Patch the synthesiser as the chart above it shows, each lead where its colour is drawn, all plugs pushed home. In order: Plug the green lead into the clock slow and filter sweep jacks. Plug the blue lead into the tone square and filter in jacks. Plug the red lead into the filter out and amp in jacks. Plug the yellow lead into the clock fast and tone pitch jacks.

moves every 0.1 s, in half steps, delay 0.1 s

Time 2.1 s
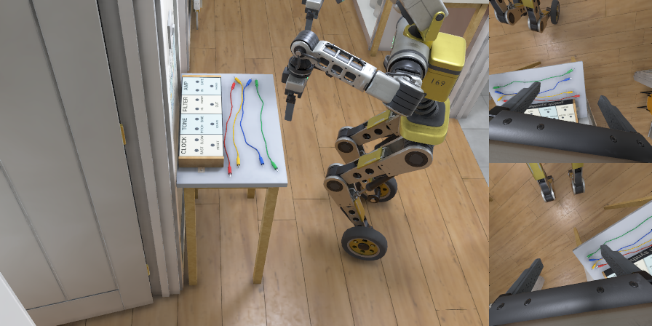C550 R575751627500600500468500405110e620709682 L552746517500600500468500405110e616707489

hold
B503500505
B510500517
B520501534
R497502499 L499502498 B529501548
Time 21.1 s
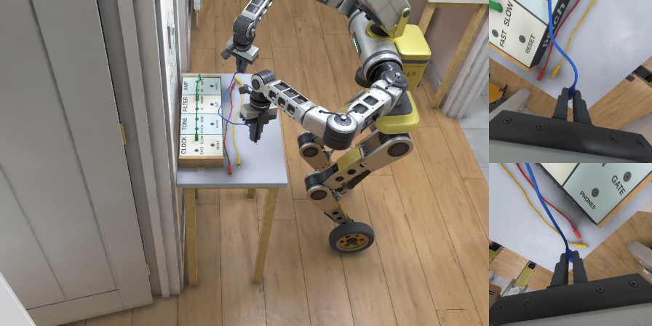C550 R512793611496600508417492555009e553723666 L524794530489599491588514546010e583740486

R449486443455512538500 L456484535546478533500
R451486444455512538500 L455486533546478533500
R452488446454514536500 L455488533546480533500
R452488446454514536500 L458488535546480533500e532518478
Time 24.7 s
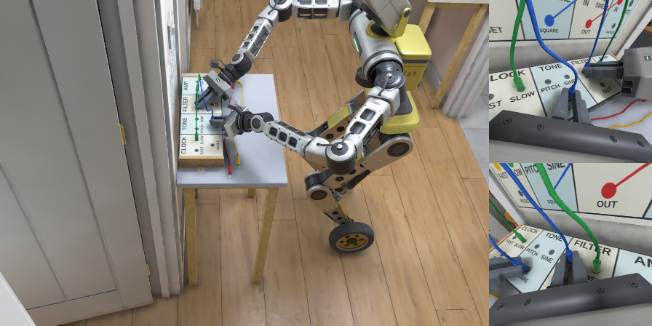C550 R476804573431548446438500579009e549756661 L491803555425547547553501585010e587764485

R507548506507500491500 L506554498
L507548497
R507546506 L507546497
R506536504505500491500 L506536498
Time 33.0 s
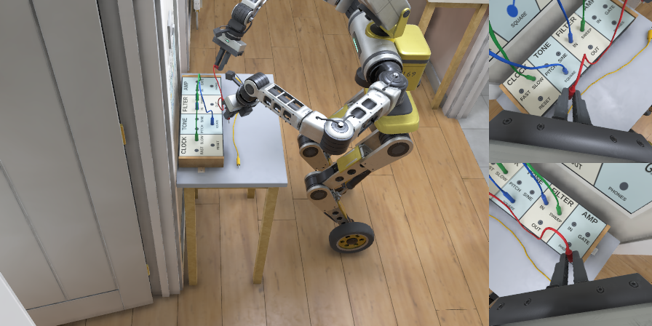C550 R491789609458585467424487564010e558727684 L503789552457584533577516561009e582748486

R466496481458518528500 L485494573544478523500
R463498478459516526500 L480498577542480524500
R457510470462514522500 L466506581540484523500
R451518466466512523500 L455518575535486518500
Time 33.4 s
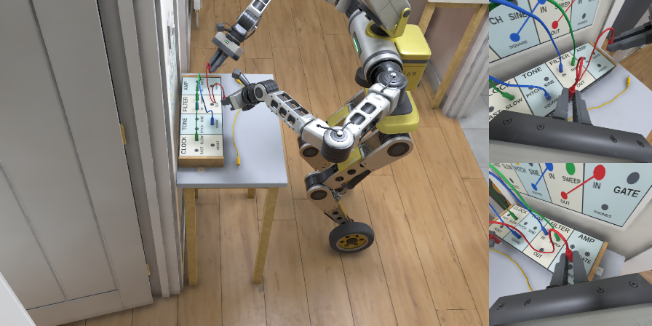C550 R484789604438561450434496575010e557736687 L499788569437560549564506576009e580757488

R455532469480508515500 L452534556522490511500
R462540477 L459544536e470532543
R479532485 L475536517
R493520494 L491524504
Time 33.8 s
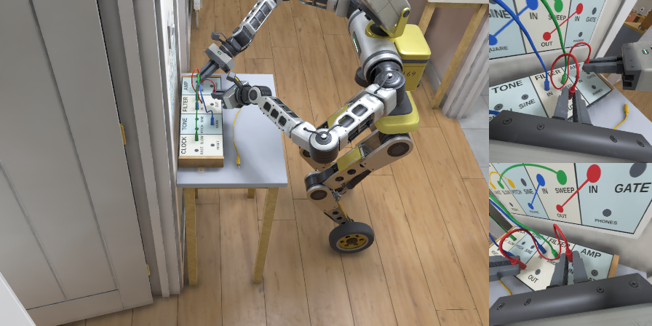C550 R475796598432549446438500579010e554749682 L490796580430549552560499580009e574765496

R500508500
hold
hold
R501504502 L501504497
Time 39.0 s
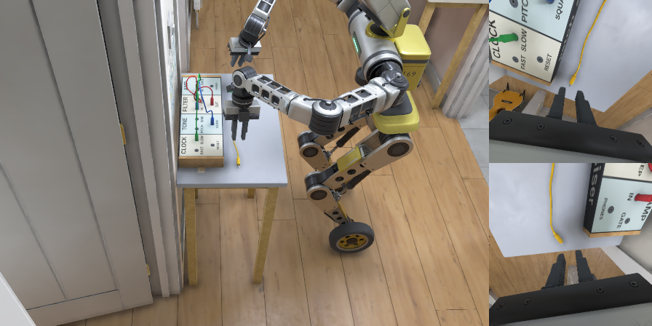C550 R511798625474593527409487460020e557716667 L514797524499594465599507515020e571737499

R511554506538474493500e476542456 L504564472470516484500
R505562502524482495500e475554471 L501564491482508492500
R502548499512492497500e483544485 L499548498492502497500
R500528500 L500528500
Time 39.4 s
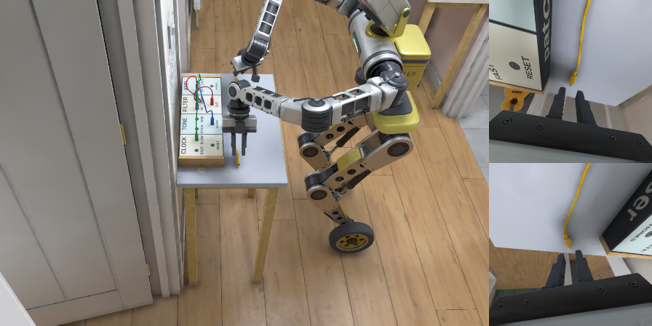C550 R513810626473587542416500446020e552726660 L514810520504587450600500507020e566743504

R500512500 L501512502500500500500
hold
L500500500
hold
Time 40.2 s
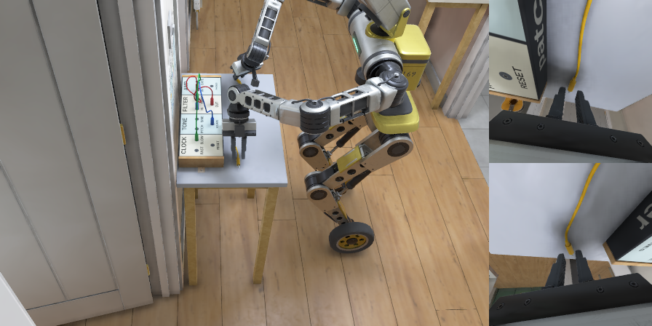C550 R513813626474587542415500447020e551728660 L515813520504587450600500508020e566745504

R500520500 L500520500
R500514500 L500514500
R500510500 L500510500
L500506500
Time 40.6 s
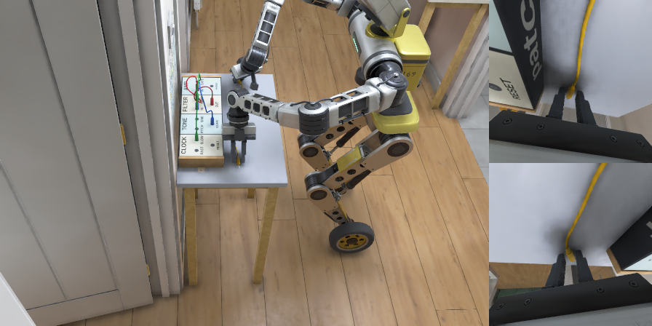C550 R513817627474587543415500447020e551730659 L515817520504587450600500508020e566746505

hold
hold
R500504500500500500480 L500502500500500500480
hold
hold
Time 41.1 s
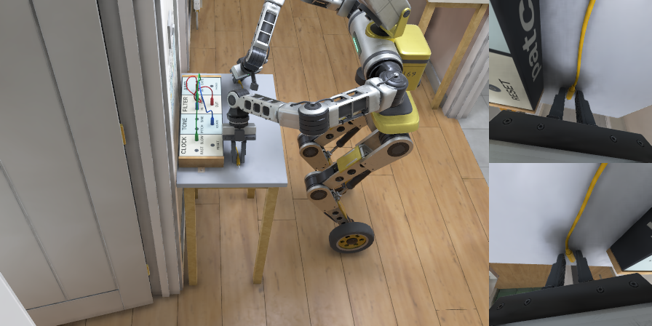C550 R513817627473586543415500447011e551730659 L515817520504587450600500508010e566746505

hold
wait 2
R500494500 L500496500
R499478498498502501500 L500488500
R496450495492510507500 L498468501505498502500
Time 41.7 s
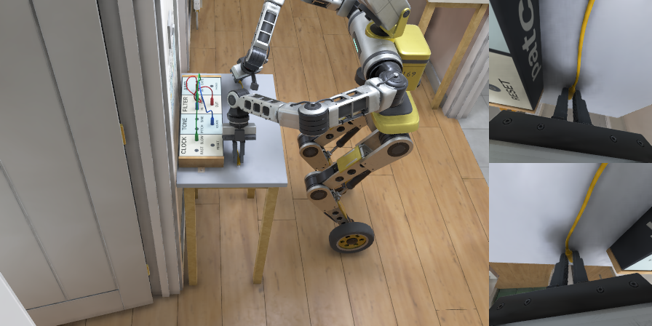C550 R513815626474587542415499448010e551729660 L515816520504587450600500508010e566746505

R495432489482520514500 L497454499510496504500
R491432478474532521500 L495452498519492510500
R487442469469538526500 L492456501529488514500
R486456460468540526500 L488460498533486517500e533482459
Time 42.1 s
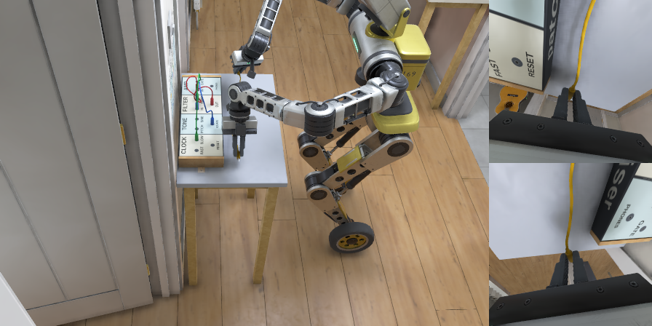C550 R511801622469589533407478470010e554722664 L514806520500593464599505514010e571741498

R486468454466540527500 L487466499533486517500e535486460
R485476452466540529500 L484470498535486516500
R486484454466540529500 L483472496535486516500
R488490455466542527500 L483474496533486517500
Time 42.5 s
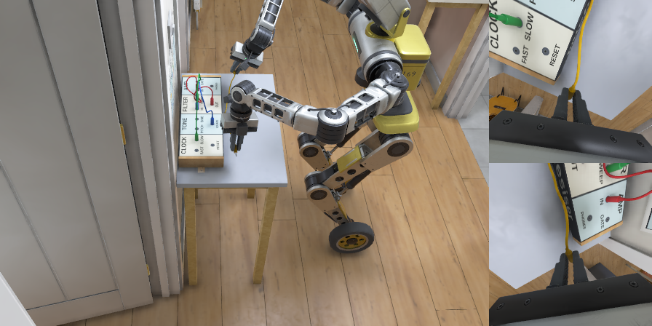C550 R508795612458588521411455507010e554720663 L510799520490599488595513528010e578740490

R488492460466542527500 L482478499532488515500
R489490461466542529500e499496481 L481482497534488514500
R490490461466540529500e500496478 L481482495535486516500
R491490463466540529500e498500475 L481484495533486517500
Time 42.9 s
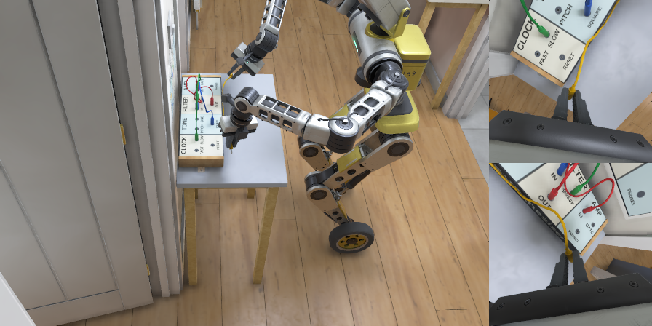C550 R505793603445582514430446546010e554719659 L506794519478597512590515541010e585742484

R490492465466542527500 L479488496533486517500
R490492465466542527500 L478488494533486517500
R492492464466542529500 L478490494533486517500
R494492464465540530500 L478492494535486516500
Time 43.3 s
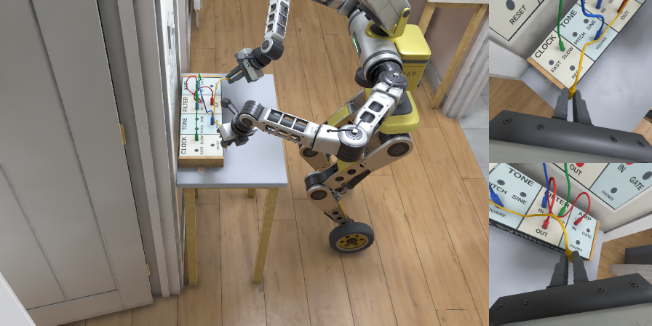C550 R503791595432572513462450578010e553721652 L501791518464587532583515554010e591746480

R496494463465540530500 L478494494535486516500
R496492463466542527500 L478496494533486517500
R495494461466542527500 L478496494533488517500
R495494457466542529500 L476496495533488517500
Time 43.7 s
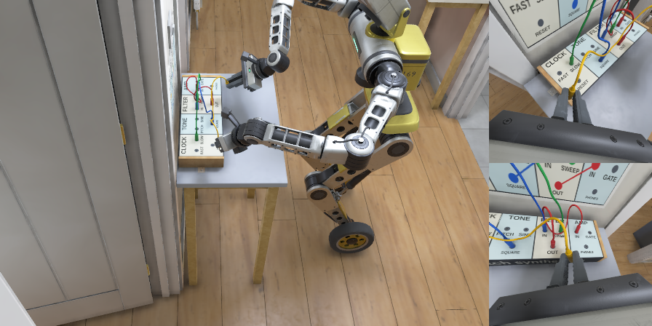C550 R502789586423561518498470595010e552726642 L497790516449571549575509565010e595751477

R497496451466540529500 L474496494533486517500
R498496447469538526500 L472498496532486515500
R497496450472532522500 L470498495527488513500
R497496460483520516500 L475498497516494508500
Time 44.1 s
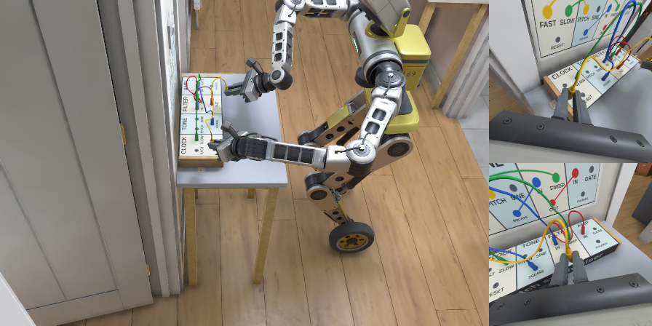C550 R502788575418551528530495595010e555734626 L490789515437552557568501574010e597756477

R498498475492510507500 L485500500506498504500
R499500487 L494500500
L499500503
L501500502500500500500
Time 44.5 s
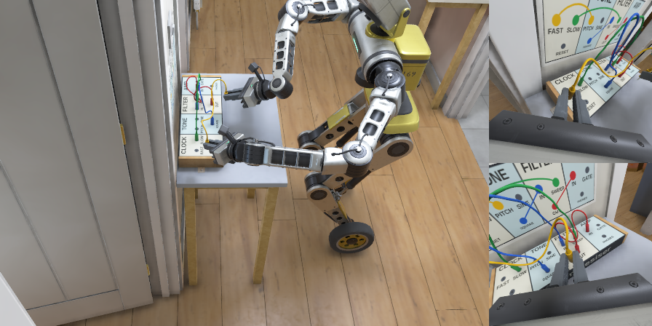C550 R502788571418549530534500594010e557736622 L488789515435549558567500574010e596758478

hold
L500500500
hold
L499500503
R499498498 L496500506 B500500503
R501498493500498500500 L495500509500502500500 B500500507
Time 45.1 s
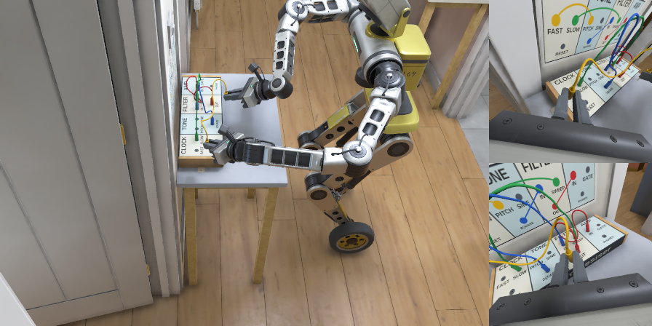C550 R501788571418549530534500594010e556736622 L488789515435549558567500575010e596758478

R504500488 L495500509 B500500510
R503500486500498500500 L493500514500502500500 B500500513
R504500488500496500500 L490500519500504500500 B500500516
R504500488 L486500525500506500500 B500500518
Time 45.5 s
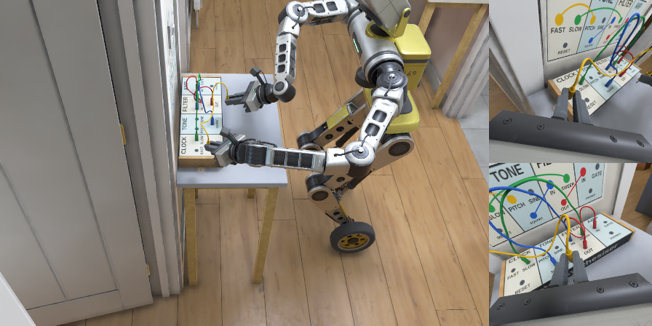C550 R504788563416549524528500596010e556736617 L490789512434549557565500576010e598758477

R503500490500498500500 L482498531500506500500 B500500519
R503502492 L479500534500506500500 B500500520
R501500493500498500500 L478500537500508500500e473496518 B500500521
L477500540500508500500 B500500522
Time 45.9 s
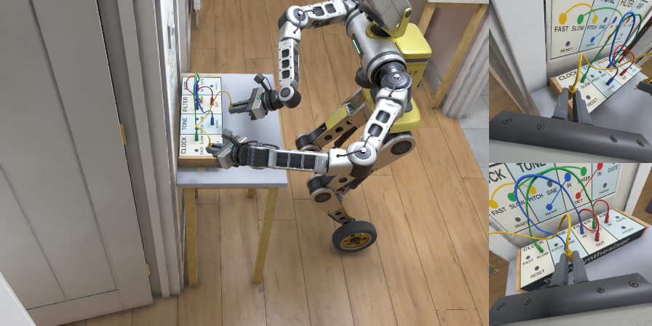C550 R507788552415549518521500598010e556737610 L491789510434549556565500576010e599758478

R499500498 L476500542500508500500 B500500521
L476500542500508500500 B500500520
R499500503 L476498542500508500500 B500500518
R498500505 L477500540500506500500 B500500516
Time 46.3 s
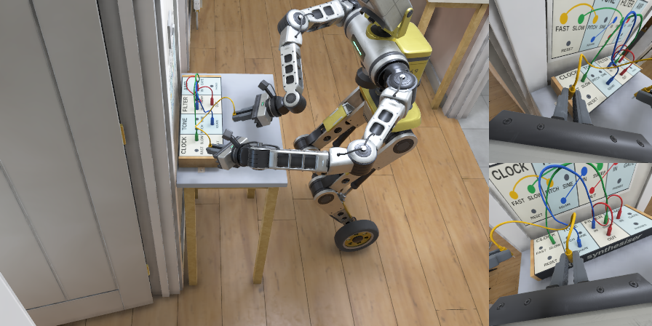C550 R510788544414549513514500599010e556737605 L491789510434549556565500576010e599759481

R497500508500502500500 L480502536500506500500 B500500514
R497500508 L483500533500506500500 B500500511
R496500510500502500500 L485498528501506502500 B500500508
R495498513500504500500 L486500523 B500500504
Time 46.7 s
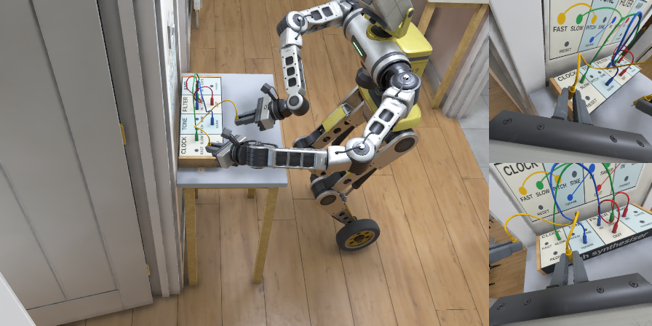C550 R511788541414549511512500599010e555736603 L490789512434549557566500575010e598759483

R495500513 L490502517500502500500
R496500510500502500500 L493500514500502500500
R497500508 L495498509500502500500
R498500505500502500500 L498498505
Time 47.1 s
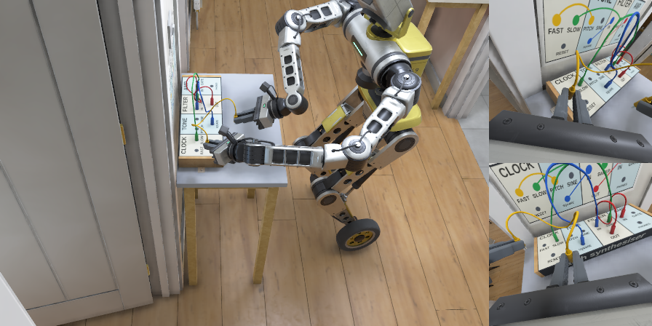C550 R510788544414549512514500599010e554736605 L488789515435549558567500575010e596759485

L499500503
hold
R500500500
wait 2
R484502502 L493502505
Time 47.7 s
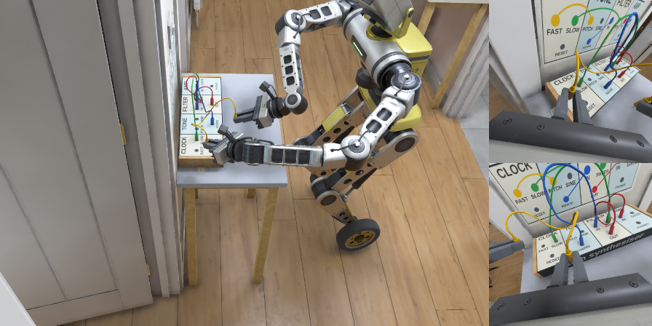C550 R510788544414549513514500599010e554736605 L488789516435549558567500574010e596759485

R466504505 L487506512
R441510509 L478510520
R418512510 L471514525
R404516513500498500500 L471520525
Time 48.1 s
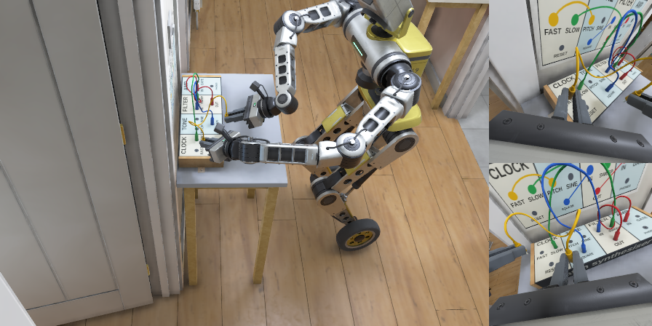C550 R497790546414549513515499599010e552739606 L483791519435549558567500574010e591760489

R402520514 L475524523
R418526510 L483524516
R438532508 L490522508
R467526503 L495516504
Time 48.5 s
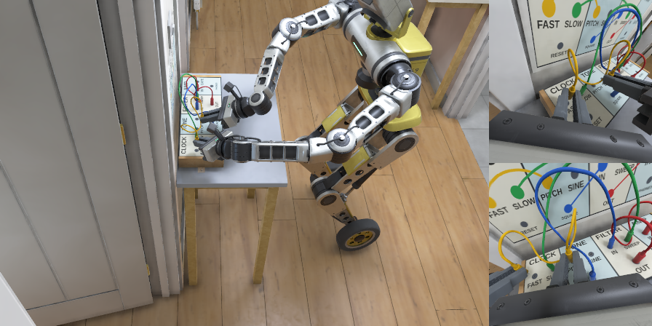C550 R479796548414549512514500599010e552747605 L479797523435549558567500574010e587763494

R487518501 L497510503
hold
R500504500
hold
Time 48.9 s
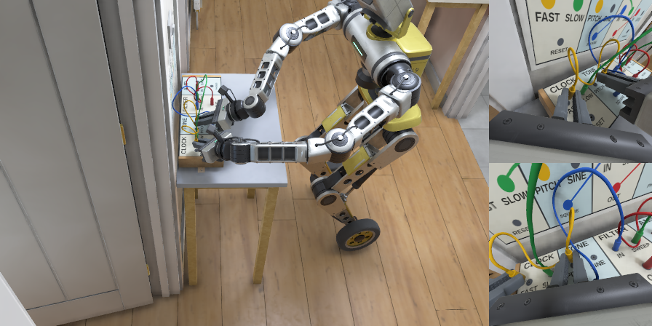C550 R477798548414549512514500599010e553750605 L479798523435549558567500574010e586764495

hold
hold
hold
hold
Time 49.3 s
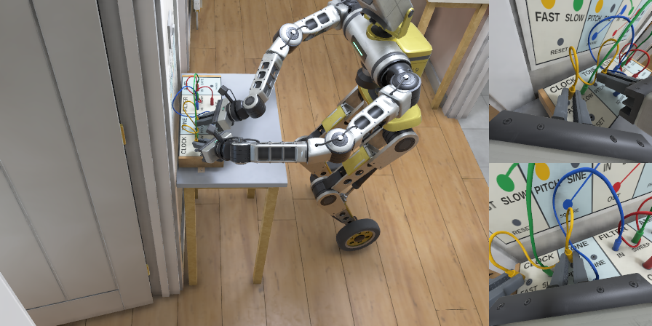C550 R477798548414549512514500599010e553750605 L479798523435549558567500574010e586764495

hold
hold
hold
R499502498 L501504497
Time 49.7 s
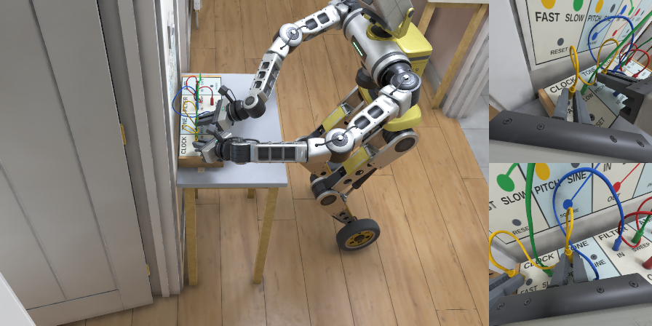C550 R478798548414549512514500599010e553750605 L479798523435549558567500574010e586764495

R501506497 L503506497
R501508497 L501508497
R500510500 L500510500
R498510501 L501510502
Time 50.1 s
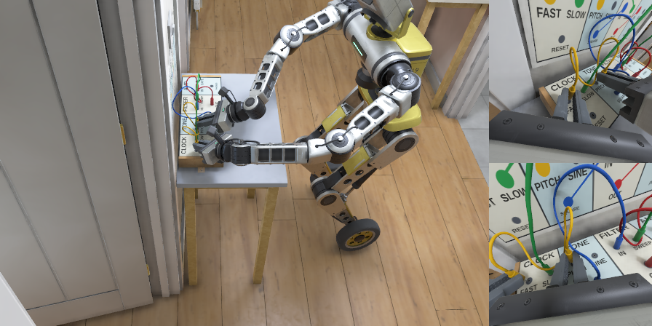C550 R478800548414549512514500599010e553751604 L479800523435549558567500574010e586764495

R500510500 L500510500
R500508500 L500508500
R500508500 L500508500
hold
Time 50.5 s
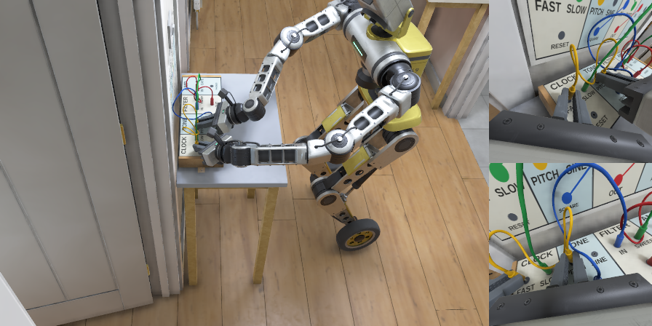C550 R477801548414549512514500599010e554752603 L479801523435548558567500575010e586765496

hold
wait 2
R502512499499500498500 L501514497
R502524499 L501526497497500497500
R504532498498500496500 L503534497496500495500
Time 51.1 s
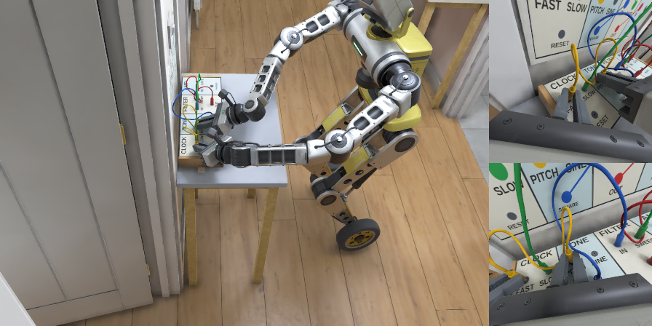C550 R477802548414549512514500599010e554754603 L479802523435548558567500574010e586766497

R506538498499500492500 L505540496495500493500
R507540497 L506546493494500492500
R510546498500500489500 L506546493
R510548498 L508548493
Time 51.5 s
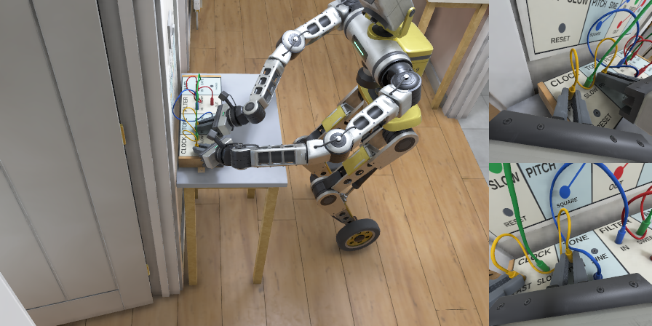C550 R478804548413548512514501599010e555755602 L479804523434548558566501575010e585767498

R507546497 L506546493
R506534498500498489500 L504536494
R504522498501498491500 L503522497497502493500
R504510498 L503512497
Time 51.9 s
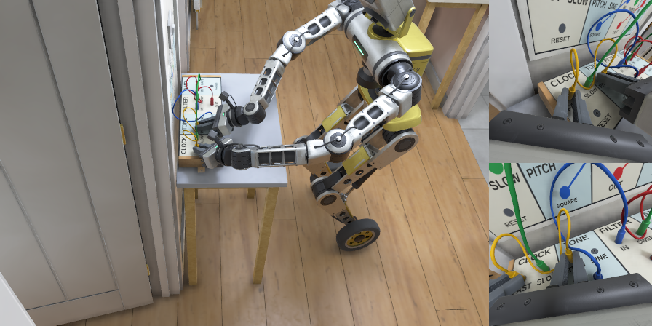C550 R478804548413547511513501599010e555755603 L479804523434548558567501575010e586767497

R502502499500500496500 L501502497498500496500
R502500499 L501500497
hold
hold
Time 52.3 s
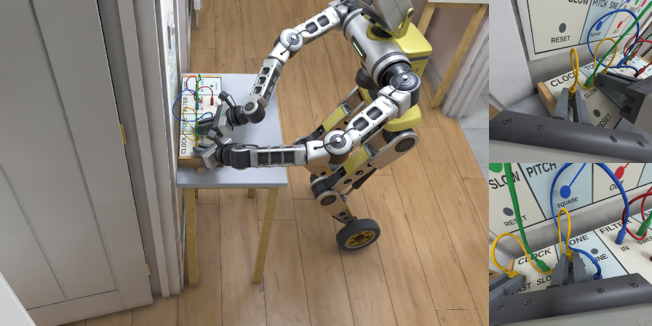C550 R477804548413549512513500599010e554754603 L479804523435549558567500575010e586767497

R502500499500500500510 L502500499500500500530
hold
R508498499 L508498494
R521494498 L515492485
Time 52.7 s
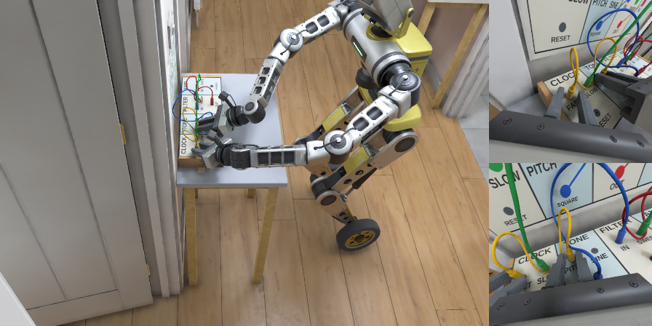C550 R478804548413549512513500599020e554753604 L480804523435549558567500575040e587767496

R547482494 L536482466
R573468489 L555470449
R588450488 L566450440
R590436487 L566436440
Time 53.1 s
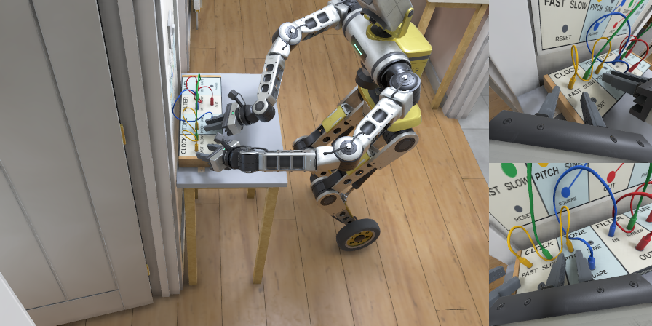C550 R491798546413549511513500599020e552744606 L489799514435549558566500575040e598764484

R580432489 L560432445
R566440492 L551440455
R543458495 L532458472
R521478498 L516480487
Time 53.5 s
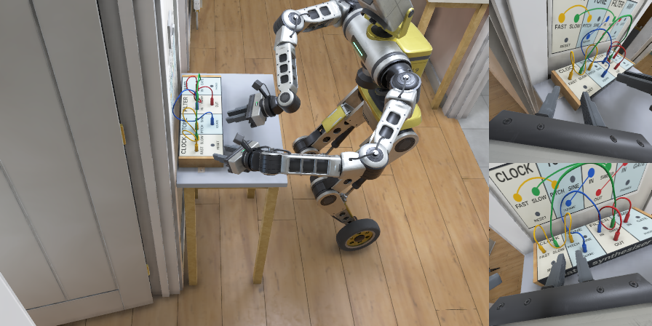C550 R507785544413549511513500599020e553735606 L501785503435549558566500575040e610758476

R507494497 L505492496
R502498499
hold
hold
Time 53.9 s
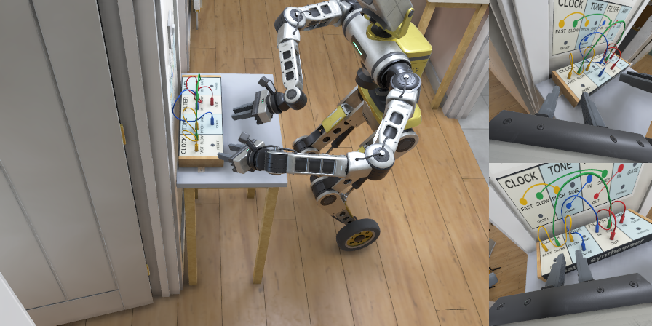C550 R509783544414549512513500599020e553734606 L503783502435549558567500575040e610757476

hold
hold
hold
hold
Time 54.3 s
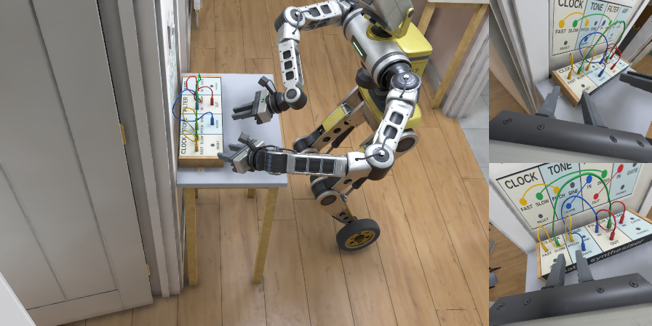C550 R509783544414549512513500599020e553734606 L502783502435549558567500575040e610757476

hold
hold
hold
hold
